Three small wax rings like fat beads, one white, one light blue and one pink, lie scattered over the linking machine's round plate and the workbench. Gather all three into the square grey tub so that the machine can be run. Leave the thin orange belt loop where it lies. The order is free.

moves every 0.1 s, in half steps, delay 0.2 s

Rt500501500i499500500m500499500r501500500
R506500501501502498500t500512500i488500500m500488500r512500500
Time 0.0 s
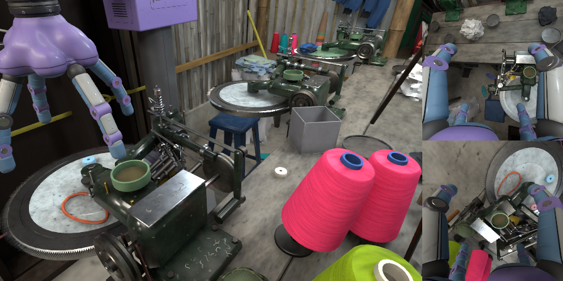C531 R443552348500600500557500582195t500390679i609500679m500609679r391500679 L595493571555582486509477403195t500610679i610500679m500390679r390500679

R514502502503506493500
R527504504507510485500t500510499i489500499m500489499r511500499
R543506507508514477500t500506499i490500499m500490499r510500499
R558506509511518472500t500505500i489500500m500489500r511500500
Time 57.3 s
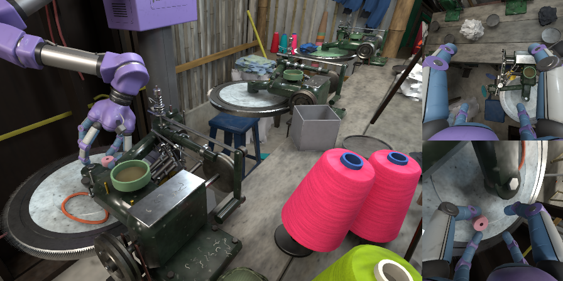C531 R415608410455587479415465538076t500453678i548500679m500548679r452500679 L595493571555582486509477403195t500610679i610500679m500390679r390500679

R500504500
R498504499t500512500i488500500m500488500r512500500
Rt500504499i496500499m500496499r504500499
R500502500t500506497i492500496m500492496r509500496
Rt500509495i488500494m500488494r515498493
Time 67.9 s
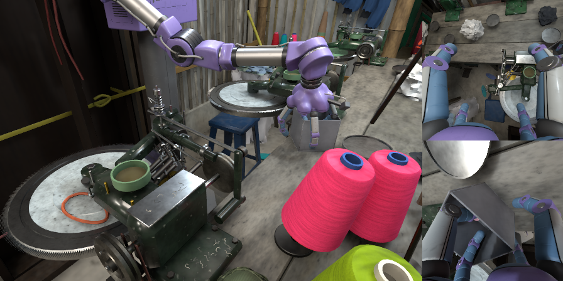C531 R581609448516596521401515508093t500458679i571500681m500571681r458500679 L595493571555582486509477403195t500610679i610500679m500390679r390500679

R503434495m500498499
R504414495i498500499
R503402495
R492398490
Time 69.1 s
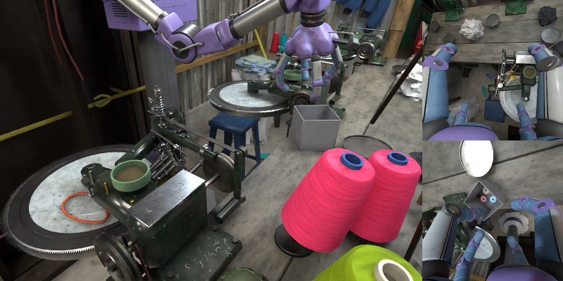C531 R573565441517596520402515508090t500458679i567500679m500567679r458500679 L595493571555582486509477403195t500610679i610500679m500390679r390500679

hold
R500500500
hold
hold
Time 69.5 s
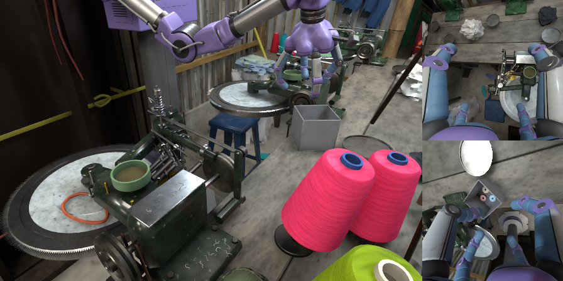C531 R572565441516597521401515508090t500458679i567500679m500567679r458500679 L595493571555582486509477403195t500610679i610500679m500390679r390500679

hold
hold
hold
hold
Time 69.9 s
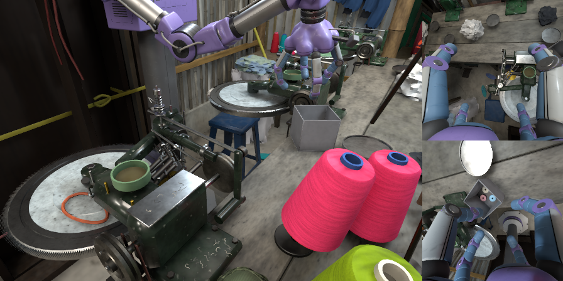C531 R572565441516597521401515508090t500458679i567500679m500567679r458500679 L595493571555582486509477403195t500610679i610500679m500390679r390500679

hold
hold
hold
hold
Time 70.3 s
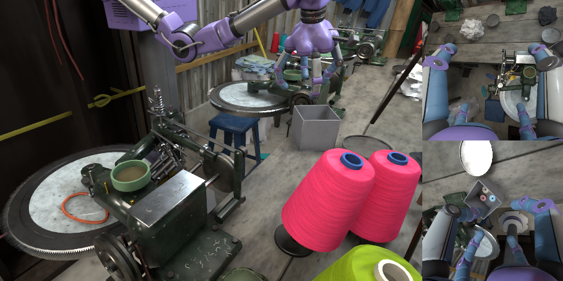C531 R572565441516597521401515508090t500458679i567500679m500567679r458500679 L595493571555582486509477403195t500610679i610500679m500390679r390500679

done
